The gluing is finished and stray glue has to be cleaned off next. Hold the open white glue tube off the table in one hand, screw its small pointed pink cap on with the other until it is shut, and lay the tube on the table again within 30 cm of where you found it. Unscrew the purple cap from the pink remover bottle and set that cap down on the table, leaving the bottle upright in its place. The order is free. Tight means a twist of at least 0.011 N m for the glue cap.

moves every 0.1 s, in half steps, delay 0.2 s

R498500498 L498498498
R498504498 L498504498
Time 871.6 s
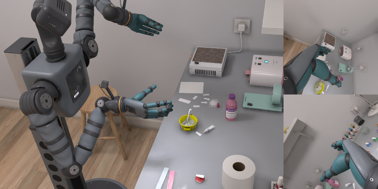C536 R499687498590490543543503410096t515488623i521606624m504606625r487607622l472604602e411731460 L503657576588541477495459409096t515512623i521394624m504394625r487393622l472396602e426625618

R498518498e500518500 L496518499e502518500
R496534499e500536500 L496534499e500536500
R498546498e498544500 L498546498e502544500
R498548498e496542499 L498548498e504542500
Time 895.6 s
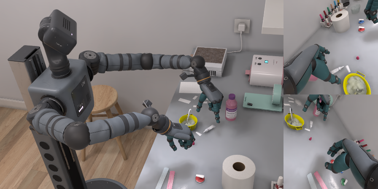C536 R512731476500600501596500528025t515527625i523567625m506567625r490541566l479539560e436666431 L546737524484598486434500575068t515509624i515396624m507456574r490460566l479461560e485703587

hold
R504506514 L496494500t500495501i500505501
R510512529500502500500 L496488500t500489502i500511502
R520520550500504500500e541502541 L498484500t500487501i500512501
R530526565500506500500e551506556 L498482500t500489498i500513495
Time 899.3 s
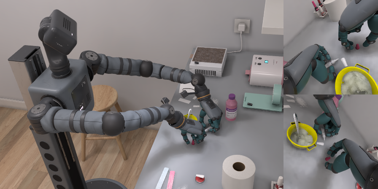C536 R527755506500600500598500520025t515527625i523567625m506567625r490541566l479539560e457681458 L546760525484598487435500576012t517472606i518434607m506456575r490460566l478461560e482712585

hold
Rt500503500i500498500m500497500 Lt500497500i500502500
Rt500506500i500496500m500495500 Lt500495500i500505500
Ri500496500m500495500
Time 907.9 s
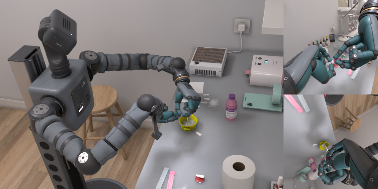C536 R511708493580541544440563549001t516538625i524556625m506553624r490543556l478542551e438694429 L517712495474578443439533572002t518466606i518443608m506456567r490458559l479459554e481707593

R498500498573538539500 L496502502476488487500i501504498e478522521
R498502498573538539500 L496502500476486487500
R498502498573538539500 L496502500474486485500
R498500500573538539500 L494500501474488485500
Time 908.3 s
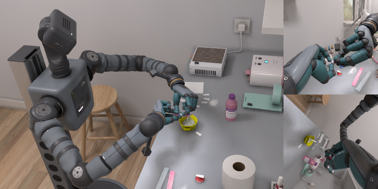C536 R512708493580541544447512584001t516539624i524556625m506553624r490543556l478542551e431706427 L518712495487568428438551559002t518466606i518443608m506456567r490458559l479459554e476712600

R498500500573538539500 L494500501474488485500
R498500500573538539500 L496502500474488485500t500496498m500500499r500500499l500500499
R498500498573538539500 L494502499474488485500i501505497m500500498
R498500500573538539500 L494500499474486485500t501495498i501506497m500500497r499500498l500500498
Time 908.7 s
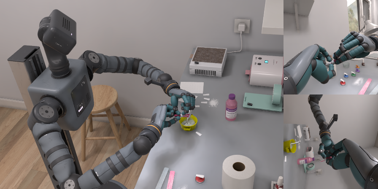C536 R511708493579541544485443581001t516539624i524556625m506553624r490543556l478542551e421717426 L518712495504551414440570539002t518466606i519443608m506456567r490458559l479459554e470718602

R498500500575538539500 L494500499474486487500t501494497r499499498e475544481
R498500500575538539500i498492497m500497499 L494500499474488487500t501493497i501507496m500499498l500499499e482532484
R498498500573540539500 L496502500474488485500r500499499l500499499
R498500502571540540500 L496502500474488485500t501494497r500500499
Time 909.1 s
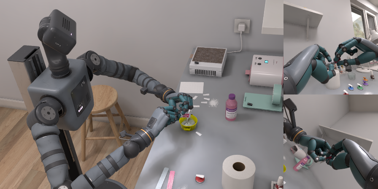C536 R511709493579541545527410535001t516539624i524556625m506553624r490543556l478542551e413723426 L518711495518532407445582518002t518466606i519443608m506456564r490458557l478459552e464728600

R498500502572538542500 L496502500474486485500i501506497
R498500500574538541500 L496502499474486485500
R498500500574540541500 L496502499474488485500t501495498
R498498500572540542500 L496500500474488485500t501497499i501504498
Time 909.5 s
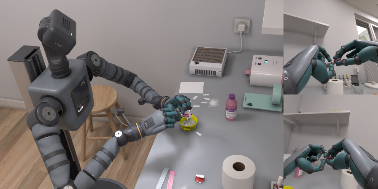C536 R511709493579541545556422472001t515539624i524556625m506554625r490543556l478542551e416727430 L518711495530510405454589495002t518466606i518443608m506455563r490457556l478458551e461734596

R500498502572538542500t503512496i499495498m500494497e557528588 L498500500474486487500m500501502r500500501l501501501
R500498502563532535500 L498500498478488489500t500497499i501504497m500501503r500501502l501501502
R498498500548526526500e543502557 L496500499485492490500r500501502
R498498498528516517500 L496498499489496493500i501505497
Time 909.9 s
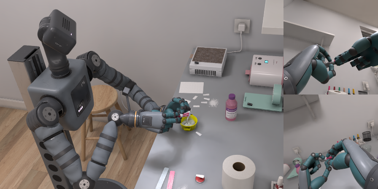C536 R511709493579541545558473423000t513539624i524555625m506555625r490543556l478542551e426736447 L518711495539488409466590473002t518466606i518443609m506455563r490457556l478458551e459739588

R500498498511506507500
R498500498502502502500
R498500500 Lm500500499
hold
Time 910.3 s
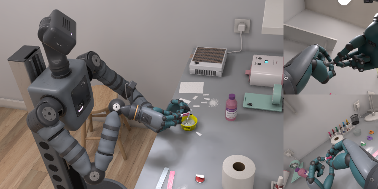C536 R511709493579541545549500413000t513540624i524555625m506555625r490543556l478542551e432737456 L518710495542478412471589464002t517466606i519442609m506456566r490458558l479459553e458741584

hold
Ri498495499m500495498
Rt503505498i499499500m500499499r500499502l500499501
Rt502495500i500505500m500506500r500498506l501499503
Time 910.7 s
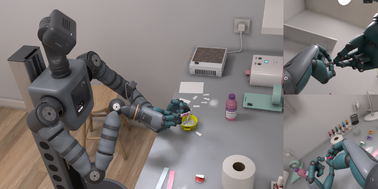C536 R511709493579541545549500413000t513540624i524555625m506555625r490543556l478542551e432737456 L518710495542478412471589464002t517466606i519442609m506456565r490458558l479459553e458741584

Rt502489501i500509500m500510500r501497507l501498507
Rt502488501i500509500m500509500r500499507l501499505
Rt501492500m500506500 Lt501496498i501505496r500499499l500500499
Rt500497500i500502500m500502500r500500502l500500502
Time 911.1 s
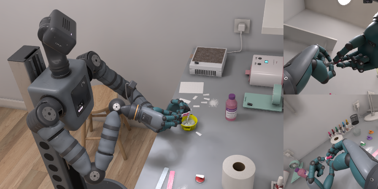C536 R511709493579541545549500413010t515535624i524560625m506560625r490540561l479540554e432737456 L518710495542478412471589464002t517466607i519443609m506456565r490458558l479459553e458741584

Rr500500501 L498500500m500500499
Ri500499500 Lt500495498r500500499
Rl500500501 Lm500499499
Li501506497l500499499
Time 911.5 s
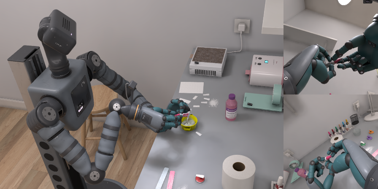C536 R511709494579541545549500413023t515528624i524566625m506566625r490540565l479540558e432737456 L518710495542478412471589464002t518466606i519443608m506456565r490457558l478459552e458741584

Lr500499499
Lm500500499
R496498499
R489494495e501494490 Lt500494498
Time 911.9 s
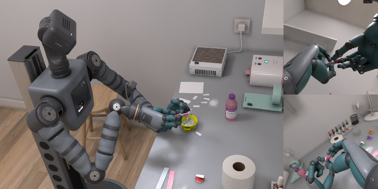C536 R511709494579541545549500413023t515528625i524565625m506566625r490540566l478540559e432737456 L518710495542478412471589464003t518466607i519443608m506455564r490457557l478458551e458741584

R483492490 L498500498
R478490487
R478490483 Li501507496
R483492476500498500500
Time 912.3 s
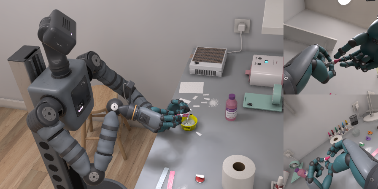C536 R509708492580541545549500413023t515528625i524565625m506566625r490540566l478540559e431736454 L518711495542478412471589464002t518466607i519443608m506455563r490457556l478458551e458741584

R490498469500496500500 L498500502502498502500
R500504466500492500500 L505508507509496509500t500494497
R508508463500492500500 L512516513516496516500
R510510463500492500500 L516520516519496522500
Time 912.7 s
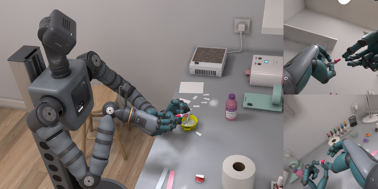C536 R506707486578541547551500414023t515528625i524565625m506566625r490540566l478540559e428736450 L518711495543480412470589465002t518466607i518443608m506455563r490457556l478458551e458741584

R510510463500492500500e467492462 L518522518521494526500t500493497
R509510461500492498500e467490464 L518522518523492525500
R508510465500492498500 L518522516523494523500
R505508475500494500500 L514516512518496518500
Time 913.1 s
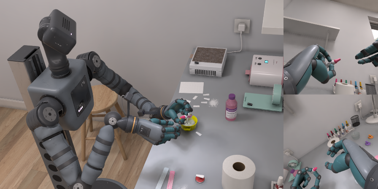C536 R508709478575541552557500418023t515528625i524565625m506566625r490540566l478540559e421735442 L523717499548502412456587477002t518466607i518443608m506455563r490457556l478458551e454742589

R502502484500496500500 L509508507512496513500
R501502488 L507506505509498511500
R503504488500498500500 L505500505509498507500e429544382
R503502488 L507508509511496511500e430532359
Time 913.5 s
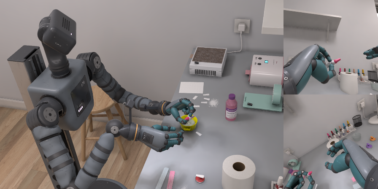C536 R510710473573541555560500420023t515528625i524565625m506566625r490540566l478540559e417734437 L526721501549519415445582487002t518466607i518443608m506455563r490457556l478458551e446747586

R501502488500498500500 L514526512519494520500
R501502490 L520530516523494525500e497498446
R501502496500498500500 L523526519523494527500e519494477
L523524519523494527500e529492492
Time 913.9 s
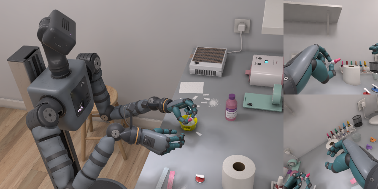C536 R510711470572541556562500421023t515528625i524565625m506566625r490540566l478540559e415733436 L529725504549534420436576494002t518466607i518443608m506455563r490457556l478458551e433753561

L523524519523492527500e537492504
L523524519525492527500e544490513
L522524517525494525500e551486522
L524524517523494525500e556482527
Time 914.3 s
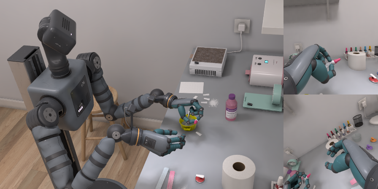C536 R511711470572541557562500422023t515528625i524565625m506566625r490540566l478540559e414733435 L534732508542558430421561503002t518466607i518443608m506455563r490457556l478458551e438752559

L524524517523492525500e560478531
L522524517525492525500e562472533
L522524517525494525500e564466530
L524526517523494527500e558464515
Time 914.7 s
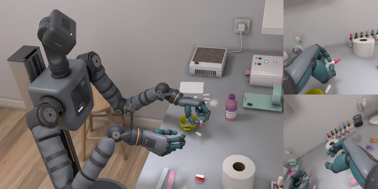C536 R511711470572541557562500422023t515528625i524565625m506566625r490540566l478540559e414733435 L539738512532577445410543508002t518466607i518443608m506455563r490457556l478458551e450748565

L524526517523494527500
L524526515523494525500
L524526515523494525500
L522528513523494523500
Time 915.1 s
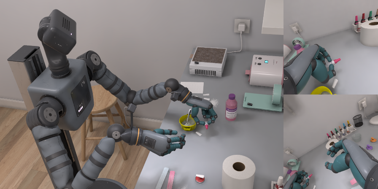C536 R511711470572541557562500422023t515528625i524565625m506566625r490540566l478540559e414733435 L545745516516591462403521510002t518466607i518443608m506455563r490457556l478458551e462741569

L520534514521496522500
L513542510516496516500
L507540505
L500534500502500502500
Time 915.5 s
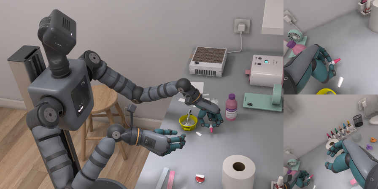C536 R511711470572541557562500422023t515528625i524565625m506566625r490540566l478540559e414733435 L549753520500597478400502508002t518466607i518443608m506455563r490457556l478458551e471734565

L496526500500500500500
L498516500t499494497i502508495
hold
L498502500
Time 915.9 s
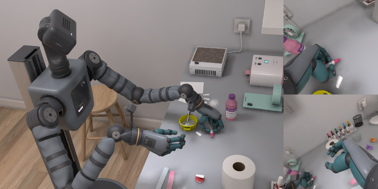C536 R511711470572541557562500422023t515528625i524565625m506566625r490540566l478540559e414733435 L550760520498598480400500507002t518466607i518443608m506455563r490457556l478458551e471734564

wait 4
R498498502
hold
hold
Lt500495498i501507496
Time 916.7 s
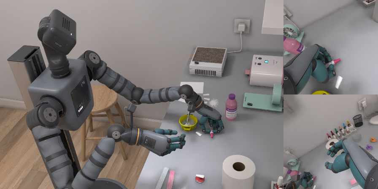C536 R511711470572541557562500422023t515528625i524565625m506566625r490540566l478540559e414733435 L550760520499598479400500507002t518466606i519443608m506455563r490457556l478458551e470734564

Lt500498499i500503498
Lt500501500i500499500
hold
Lt500502500i500498500
Lt500503500i500498500
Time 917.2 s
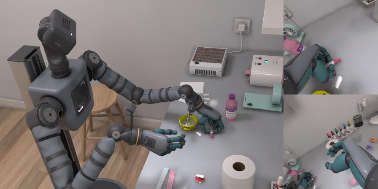C536 R511711470572541557562500422023t515528625i524565625m506566625r490540566l478540559e414733435 L550761520499598479400500507003t518467606i519442608m506455563r490457556l478458551e470734564

Lt500505501i500496500
Lt500505501i499493500m500501505r500502503l501502502
Lt500502500m500501506r500501503l500501503
Li499497500m500500506r500502506l501502505
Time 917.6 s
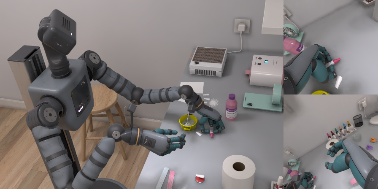C536 R511711470572541557562500422023t515528625i524565625m506566625r490540566l478540559e414733435 L550761520498598479400500507009t518471607i519439608m506455563r490457556l478458551e470734564

Li499499500m500500506r500501504l500501503
Lm500500505
Lr500500502l500500502
Lm500500502r500500502
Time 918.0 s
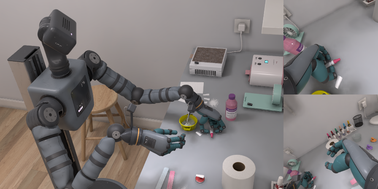C536 R511711470572541557562500422023t515528625i524565625m506566625r490540566l478540559e414733435 L550761520499598479400500507012t518472606i518434608m506456572r490459562l478461556e470734564

Lr500500502
Lr500500502l501500502
hold
Lr500501501
L498498502
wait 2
L498480502t500501500i500499500
L500460502t499503500i499497500
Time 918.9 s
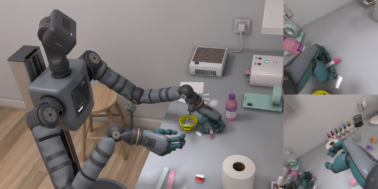C536 R511711470572541557562500422023t515528625i524565625m506566625r490540566l478540559e414733435 L550761520499598479400500507012t518472606i518434608m506456574r490460566l479461559e470734564

L501446506496500499500t499503500
L504438514488498497500
L509432525477494497500
L512428533471492495500
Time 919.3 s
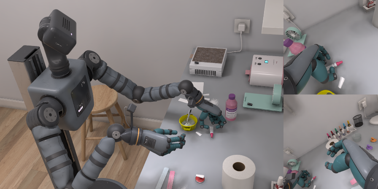C536 R511711470572541557562500422023t515528625i524565625m506566625r490540566l478540559e414733435 L550753521499598478400501507016t517475606i517431608m506456574r490460566l479461559e472732564

L512428535467490494500
L512428535467490492500
L515434537467490492500
L515440537467490494500
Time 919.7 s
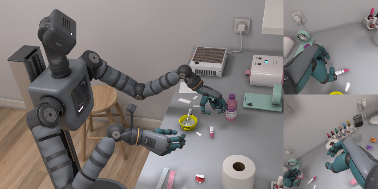C536 R511711470572541557562500422023t515528625i524565625m506566625r490540566l478540559e414733435 L553737527504591458400505501017t517475606i517431608m506456574r490460566l479461559e473731568

L514452535467492494500
L514464535467492494500
L512480535467490494500
L512488533467490492500
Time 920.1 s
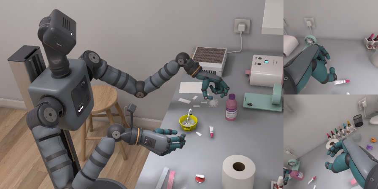C536 R511711470572541557562500422023t515528625i524565625m506566625r490540566l478540559e414733435 L557724534513577437401509492017t517475606i517431608m506456574r490460566l479461559e474730571

L512498531467490492500
L512508533467490494500
L512518533467490494500
L514526531467490494500
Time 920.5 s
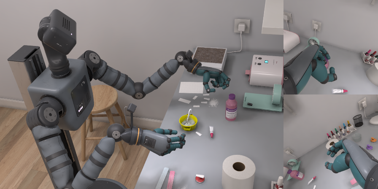C536 R511711470572541557562500422023t515528625i524565625m506566625r490540566l478540559e414733435 L561720541522558421402511481017t517475606i517431608m506456574r490460566l479461559e471733572

L514532531467490494500
L512540531467490492500
L512544531467490492500
L512544531469490494500e494506501
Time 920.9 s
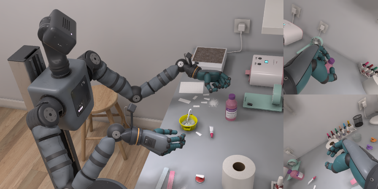C536 R511711470572541557562500422023t515528625i524565625m506566625r490540566l478540559e414733435 L565725548530535411405509472017t517475606i517431608m506456574r490460566l479461559e467737571

R498500500 L511538525475492495500e497504508
L506526519481494496500e501500506
L501512510490496497500
hold
